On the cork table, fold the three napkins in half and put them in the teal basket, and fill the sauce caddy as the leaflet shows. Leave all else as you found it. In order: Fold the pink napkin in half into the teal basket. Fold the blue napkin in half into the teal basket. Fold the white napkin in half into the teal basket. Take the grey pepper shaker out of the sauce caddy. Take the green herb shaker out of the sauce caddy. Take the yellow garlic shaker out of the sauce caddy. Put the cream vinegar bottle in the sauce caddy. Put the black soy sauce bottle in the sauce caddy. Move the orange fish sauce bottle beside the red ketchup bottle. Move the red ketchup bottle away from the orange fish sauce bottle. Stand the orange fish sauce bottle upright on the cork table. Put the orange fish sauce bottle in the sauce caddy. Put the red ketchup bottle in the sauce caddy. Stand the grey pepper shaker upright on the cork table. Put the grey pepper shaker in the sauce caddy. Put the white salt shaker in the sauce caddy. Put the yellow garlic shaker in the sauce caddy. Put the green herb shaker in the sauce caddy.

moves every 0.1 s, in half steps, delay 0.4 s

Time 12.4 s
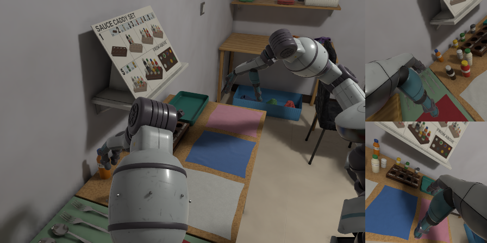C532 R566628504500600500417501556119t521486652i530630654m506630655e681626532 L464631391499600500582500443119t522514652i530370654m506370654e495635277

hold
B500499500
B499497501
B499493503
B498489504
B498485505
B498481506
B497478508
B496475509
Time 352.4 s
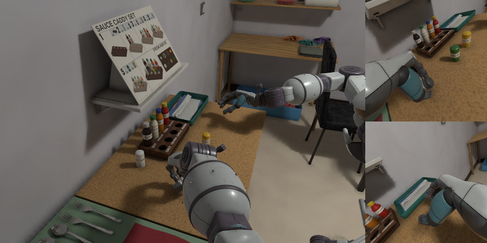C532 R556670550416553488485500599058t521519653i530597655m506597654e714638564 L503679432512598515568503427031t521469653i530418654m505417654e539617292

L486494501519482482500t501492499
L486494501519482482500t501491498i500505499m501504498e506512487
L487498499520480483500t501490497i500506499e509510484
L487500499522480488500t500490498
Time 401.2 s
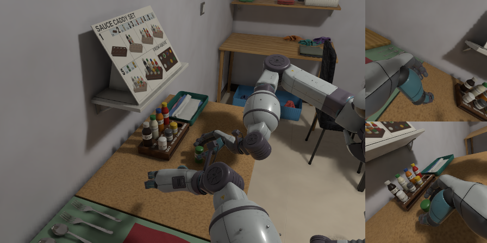C532 R520680475417556496495500600054t521521653i530596654m506596654e610618544 L488657415481561577597500524056t522480653i530404654m506404655e553642269

Rt500503500i500496500m500496500
Rt500504500i500496500m500496500
Rt500504500i500496500m500496500
Rt500504500i500496500m500496500
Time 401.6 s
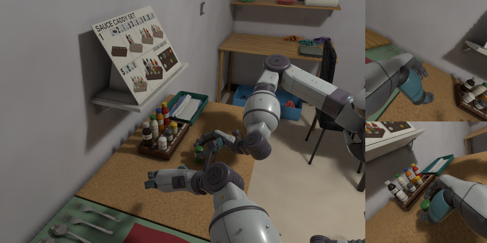C532 R520680475417556496495500600041t521528653i530589654m506590654e610618544 L488657415481561577597500524056t522480653i530404654m506404655e553642269

Rt500504500i500496500m500496500
Rt500499500i500496500m500501500
Ri500496500
Rt500504499i500499500m500499500
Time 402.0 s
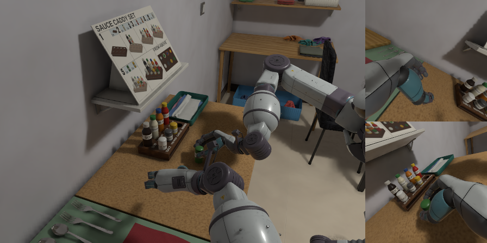C532 R520680475417556496495500600033t522531653i530585654m506585654e610618544 L488657415481561577597500524056t522480653i530404654m506404655e553642269

Rt501510498i500499499m500497500
Rt501509498
Rt500506499
Ri500496499
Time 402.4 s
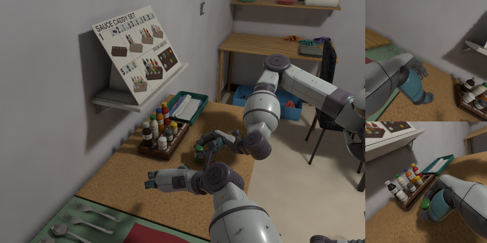C532 R520680475417556496495500600033t521530654i530581655m506586654e610618544 L488657415481561577597500524056t522480653i530404654m506404655e553642269

Rt500506499m500497499
hold
Rt500507499
hold
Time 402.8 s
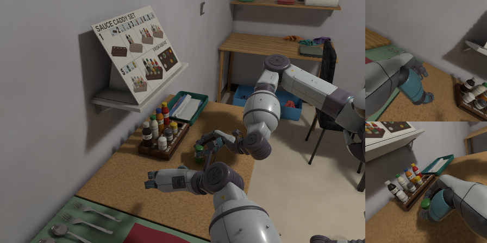C532 R520680475417556496495500600030t522533653i530583654m506585655e610618544 L488657415481561577597500524056t522480653i530404654m506404655e553642269

hold
hold
hold
R500498500
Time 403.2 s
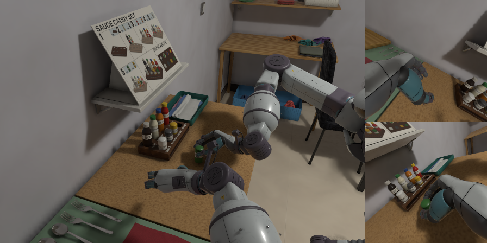C532 R520680475417556496495500600030t522533653i530582654m506584655e610618544 L488657415481561577597500524056t522480653i530404654m506404655e553642269

R500494500
R500492500
R500490500
hold
hold
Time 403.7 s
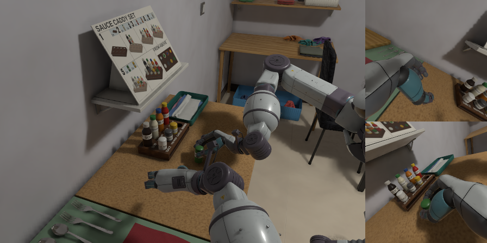C532 R520679475417556496495500600030t522533653i530582654m506585655e610618544 L488657415481561577597500524056t522480653i530404654m506404655e553642269

hold
R499496504t500509498i499495499m500496499
R499490510t501510498i499494499
R497480521500498500500
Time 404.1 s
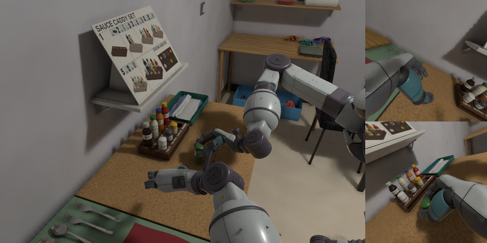C532 R520678475417556496495500600030t522533653i530582654m506585655e610617544 L488657415481561577597500524056t522480653i530404654m506404655e553642269

R496474531499496499500i500494499m500495499e542478525
R495470544499494499500t501510498
R494470551500492500500
R494478557500490500500
R496482561500490500500
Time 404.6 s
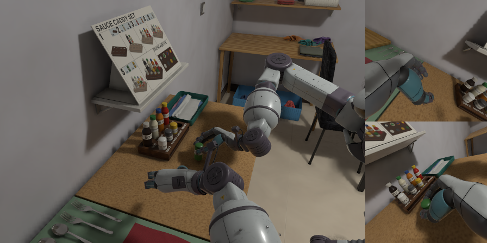C532 R519675477417556496495500600029t522534653i529582654m506584655e615615547 L488657415481561577597500524056t522480653i530404654m506404655e553642269

R499486564500490500500e577496534
R498486565501490501500
R496486564501490501500
R497488562500490500500
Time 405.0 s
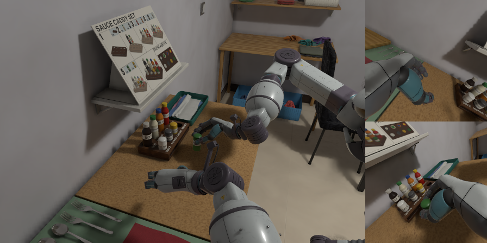C532 R518670489418557490488501599029t522533653i530582654m506584655e629613555 L488657415481561577597500524056t522480653i530404654m506404655e554642269

R496486564500490500500
R495486563500490500500
R487490561500488500500e559504516
R482494559500488500500
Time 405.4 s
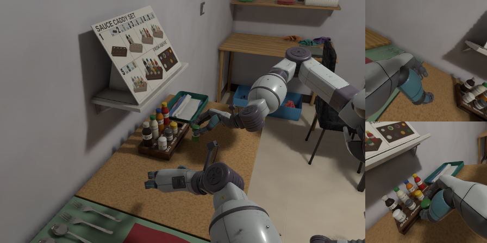C532 R517667502419557484481500598029t522533653i530582654m506584655e644614561 L488656415481561577597500524056t522480653i530404654m506404655e553642269

R473496557500488500500
R470498554500488500500
R466500553500488500500
R464500554500488500500e511500502
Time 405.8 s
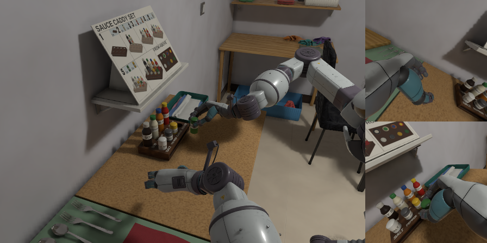C532 R516665513421557478474500597029t522533653i530582654m506584655e655615564 L488657415481561577597500524056t522480653i530404654m506404655e553642269

R463500550500488500500e504500501
R463502544500490500500e496498499
R460512526500494500500e479504497
R459514509e466500493
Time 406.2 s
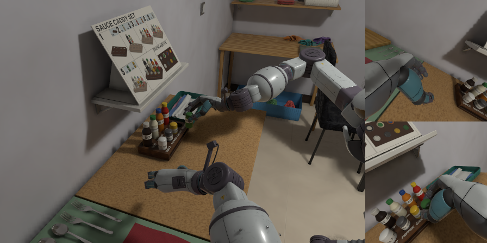C532 R508665525423557471465500594029t522533653i530582654m506584655e659617565 L488657415481561577597500524056t522480653i530404654m506404655e553642269

R469514499e469498493
R480508498
R492504500t500510498m500495498
R497500500
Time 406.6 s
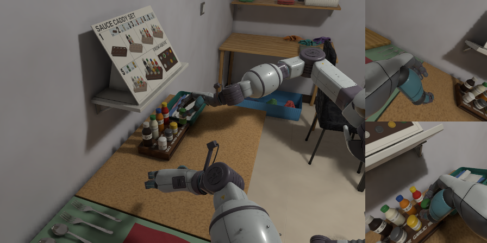C532 R500667531425557467460500592029t522533653i530582654m506584655e656617565 L488657415481561577597500524056t522480653i530404654m506404655e553642269

hold
hold
hold
R501500499
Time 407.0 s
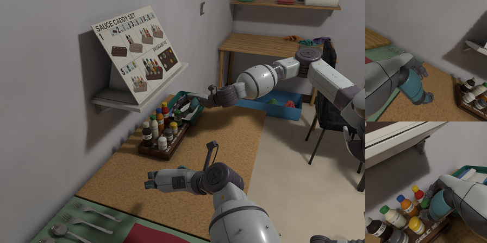C532 R498668531425557467460500592029t522533653i530582654m506584655e653617564 L488656415481561577597500524056t522480653i530404654m506404655e553642269

R501502499500500503500
R503502500
R503504500
R501504499
R501508499
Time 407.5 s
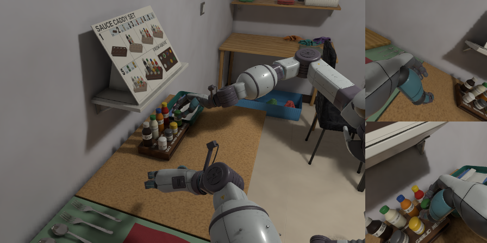C532 R498668530425557467460500592029t522533653i530582654m506584654e653617564 L488657415481561577597500524056t522480653i530404654m506404655e553642269

R500508500
R500510500
R500510500
R500510500
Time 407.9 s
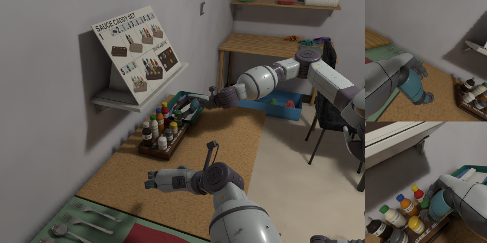C532 R498669530424556467460500592029t522533653i530582654m506584654e653618564 L488657415481561577597500524056t522480653i530404654m506404655e553642269

R500508500
R500508500
R500508500
R500508500
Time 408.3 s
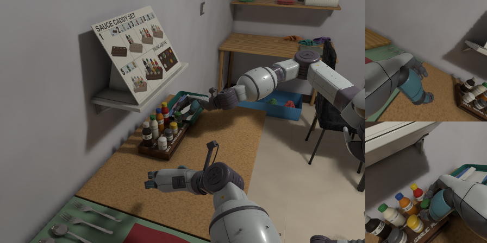C532 R498671530424556467460500592029t521533653i530582654m506584654e653619564 L488657415481561577597500524056t522480653i530404654m506404655e553642269

R500508500
R500510500
R500510500
R500510500
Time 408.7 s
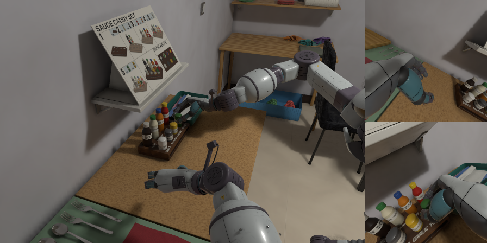C532 R498672530424556467460500592029t521533653i530582654m506584654e653620564 L488657415481561577597500524056t522480653i530404654m506404655e553642269

R499508499
R500508497
R501508499
R500510500
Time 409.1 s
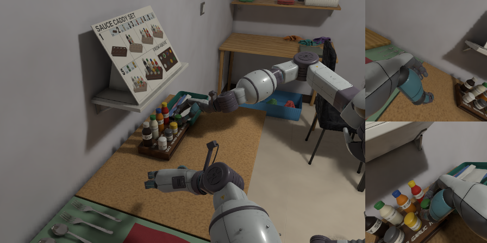C532 R498674530424556467460500592029t521533653i530582654m506584654e653621564 L488657415481561577597500524056t522480653i530404654m506404655e553642269

R500500500
Rt499510498i500495499
hold
hold
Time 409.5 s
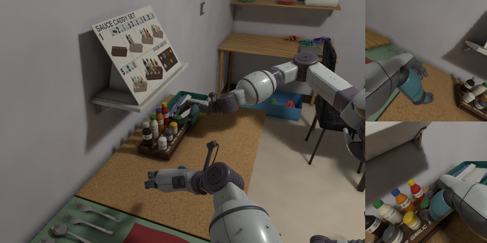C532 R498676530424556467460499592029t522533653i530581654m506584654e652622564 L488656415481561577597500524056t522480653i530404654m506404655e553642269

hold
hold
Rt500506498i500497499m500497499
Rt500501500i500499500m500499500
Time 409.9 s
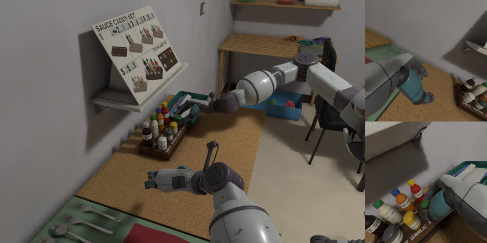C532 R498675530424556467460500592029t521533653i530581654m506584654e652622565 L488657415481561577597500524056t522480653i530404654m506404655e553642269

Rt500499500i500501500m500501500
hold
Rt500499500i500502500m500501500
Rm500501500
Rt500496500i500504500m500505500
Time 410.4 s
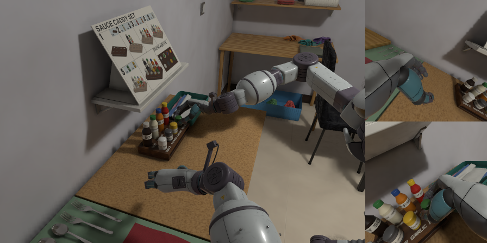C532 R498675530424556467460500592033t521531654i530583654m506585654e652622565 L488657415481561577597500524056t522480653i530404654m506404655e553642269

Rt500493500i500508500m500508500
Rt500490500i500511500m500510500
Ri500509500m500508500
Rm500504500
Ri500502500
Rt501499500i500501500
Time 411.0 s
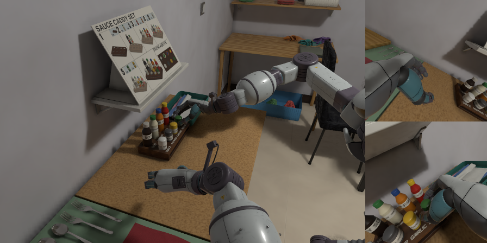C532 R498675530424556467460500592046t521525654i530591655m505593654e652622565 L488657415481561577597500524056t522480653i530404654m506404655e553642269

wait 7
R507494504
R519486509
R532476515
R541472518
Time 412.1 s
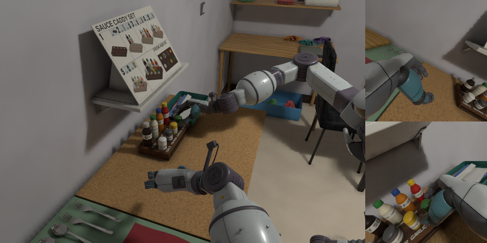C532 R498675530424556467460500592056t521520654i530596655m505597654e652622565 L488657415481561577597500524056t522480653i530404654m506404655e553642269

R543468518
R541466518
R541464518
R539468519e551508506
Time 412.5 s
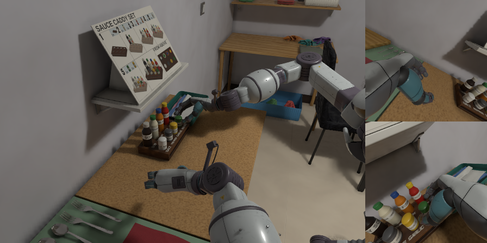C532 R504671533424556467460500592056t522520654i530596655m505597654e659621566 L488657415481561577597500524056t522480653i530404654m506404655e553642269

R532472515e546514506
R523480510
R512488505
hold
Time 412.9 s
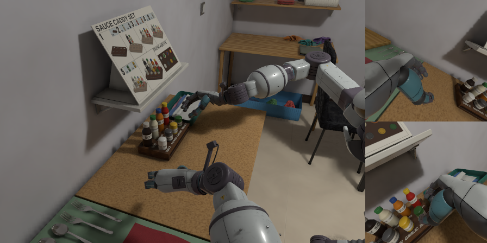C532 R512664536424556467460500592056t522520654i530596655m505597654e670621567 L488657415481561577597500524056t522480653i530404654m506404655e554642269

hold
hold
R504498501t500498500i500502500m500501500 L501498499t500501500i500499500m500499500
R509494502t500495500i500505500m500504500 L501496493t500505500i500495500m500495500
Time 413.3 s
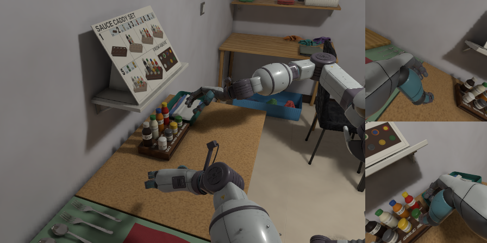C532 R515662537424556467460500592056t522520654i530596655m505597654e674623568 L488657415481561577597500524056t522480653i530404654m506404655e553642269

R517488505500502497500t500492500i500508500m500508500 L502492486t500508500i500492500m500492500
R524484506501504496500t500490500i500510500m500510500 L503488481499500499500t500510500i500489500m500490500
R530480506501504496500t500488500i500511500m500511500 L506484478497500500500t500511500i500489500m500489500
R531478507501504496500t500488500i500511500m500511500 L507482474497500500500t500512500i500489500m500489500
R534476510501504496500t500488500i500511500m500511500e531512501 L506482473t500512500i500489500m500489500
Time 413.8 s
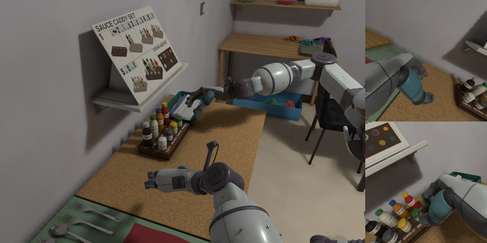C532 R516661538424556467460500592061t521517654i530599655m505599654e676623568 L488656414481561577597500524061t522483653i530402654m506401655e555642268

R536478508503504494500t500489500i500511500m500511500 L504482471499500499500t500512500i500489500m500489500
R536480508503504494500t500489499i500511500m500511500 L504484471496500499500t500511500i500490500m500489500
R534474507501504496500t500489499i500509500m500511500 L504482471t500511499m500489500
R534476507501504496500t500492498i500507499m501509500 L506482473t500508498i500496500m500491499
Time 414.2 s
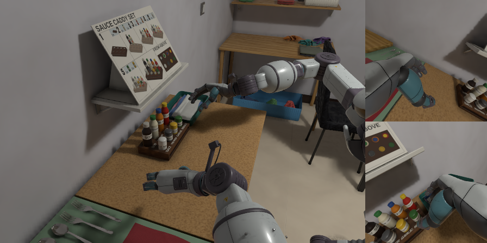C532 R523657539425558470463500593089t521503654i530613655m505613655e682623568 L489653409481563576597500524088t521496653i530388655m506388655e558640264

R536478508503504494500i500504499e527514500 L504482471499502499500i500495499
R534476507503504494500 L506484473496502499500i500495499m500497500
R534478510501504493500m500501500 L504484471t500501500
R533474508501504496500 L504482471
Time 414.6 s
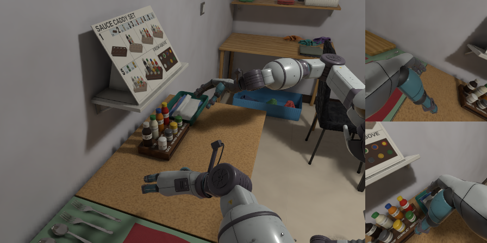C532 R531652541426562473466500594119t521489652i530628654m505628655e688624568 L491649402481564574597500524117t521512652i530375655m506373655e562638261

R534476507501504496500 L506482473499500499500
R531480507501504496500 L506484476
R526482507501504496500 L505488480497500500500
R519488503 L502492486
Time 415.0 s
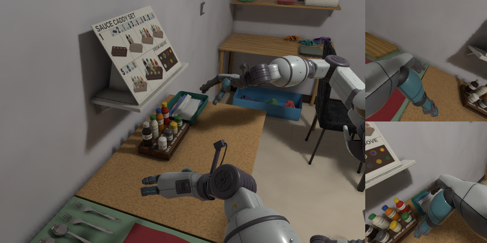C532 R537647543427564476469500595119t521487652i530630654m506630655e693626568 L491646397482566573597500524119t521514652i530370654m506370655e566637257

R511492502 L501494490499500499500
R506498503
hold
hold
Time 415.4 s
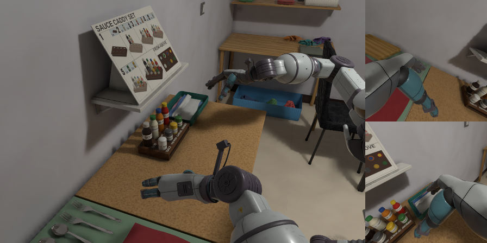C532 R544643544428566478471500596119t521487652i530630654m506630655e697627567 L493643392482567572597500524119t521514652i530370654m506370655e569636254

hold
hold
hold
hold
